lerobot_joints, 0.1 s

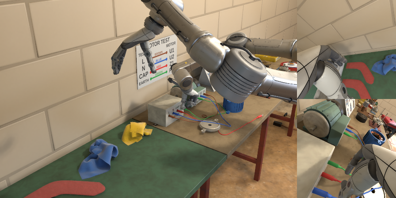R joints 86 28 -98 61 -99 93 -23, 689 -140 95, 17 6 -98, -23 -97 -10, 8, tips 17 32 122, 19 65 123, 7 47 72, -11 45 65. L joints 93 89 -61 87 -100 91 -136, 611 454 511, 0 0 -100, -89 -46 0, 104, tips 9 10 133, 25 -112 135, 6 -113 135, -11 -113 131. Torso joints 811. Camera 64 1250 833, 48 -77 -41, -85 -52 -2
{"right_j1.pos": 86.5, "right_j2.pos": 28.5, "right_j3.pos": -97.6, "right_j4.pos": 60.7, "right_j5.pos": -98.8, "right_j6.pos": 92.6, "right_j7.pos": -23.3, "right_grip.pos": 8, "right_thumb_x.pos": 16.7, "right_thumb_y.pos": 32.2, "right_thumb_z.pos": 121.8, "right_index_x.pos": 18.9, "right_index_y.pos": 65.1, "right_index_z.pos": 122.9, "right_middle_x.pos": 7.4, "right_middle_y.pos": 47.5, "right_middle_z.pos": 72.5, "right_ring_x.pos": -10.6, "right_ring_y.pos": 44.5, "right_ring_z.pos": 64.8, "left_j1.pos": 93.4, "left_j2.pos": 89.4, "left_j3.pos": -60.6, "left_j4.pos": 87.0, "left_j5.pos": -100.4, "left_j6.pos": 91.2, "left_j7.pos": -135.5, "left_grip.pos": 100, "left_thumb_x.pos": 8.8, "left_thumb_y.pos": 9.9, "left_thumb_z.pos": 133.1, "left_index_x.pos": 24.9, "left_index_y.pos": -112.5, "left_index_z.pos": 134.8, "left_middle_x.pos": 6.5, "left_middle_y.pos": -112.6, "left_middle_z.pos": 135.3, "left_ring_x.pos": -11.4, "left_ring_y.pos": -113.2, "left_ring_z.pos": 131.3, "t1.pos": 810.8}

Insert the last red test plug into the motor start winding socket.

{"right_j1.pos": 85.1, "right_j2.pos": 33.3, "right_j3.pos": -96.8, "right_j4.pos": 68.4, "right_j5.pos": -94.7, "right_j6.pos": 96.6, "right_j7.pos": -10.9, "right_grip.pos": 12, "right_thumb_x.pos": 16.7, "right_thumb_y.pos": 29.9, "right_thumb_z.pos": 121.9, "right_index_x.pos": 18.5, "right_index_y.pos": 69.2, "right_index_z.pos": 123.8, "right_middle_x.pos": 6.8, "right_middle_y.pos": 47.6, "right_middle_z.pos": 78.9, "right_ring_x.pos": -10.6, "right_ring_y.pos": 43.3, "right_ring_z.pos": 70.4, "left_j1.pos": 93.4, "left_j2.pos": 89.2, "left_j3.pos": -60.6, "left_j4.pos": 87.0, "left_j5.pos": -100.5, "left_j6.pos": 91.3, "left_j7.pos": -135.5, "left_grip.pos": 100, "left_thumb_x.pos": 8.8, "left_thumb_y.pos": 9.9, "left_thumb_z.pos": 133.1, "left_index_x.pos": 24.9, "left_index_y.pos": -112.5, "left_index_z.pos": 134.8, "left_middle_x.pos": 6.5, "left_middle_y.pos": -112.6, "left_middle_z.pos": 135.3, "left_ring_x.pos": -11.4, "left_ring_y.pos": -113.2, "left_ring_z.pos": 131.3, "t1.pos": 810.7}
